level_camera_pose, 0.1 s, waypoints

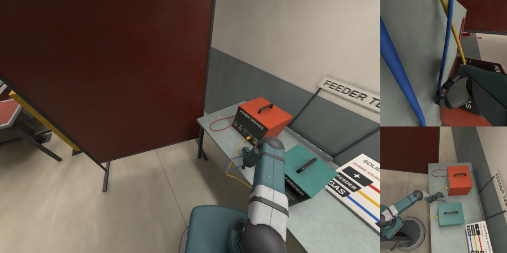R 511 935 576, 75 60 27, -34 0 94, 5, tips 15 32 125, 15 61 126, 6 43 74. Base. Camera 1749, 0 73 68, 100 0 0
R628734394575560527466500594005t500500500i500500500m500500500 B500500500

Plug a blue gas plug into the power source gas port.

R628734394575560528465500594000t504531485i506469484m500500497
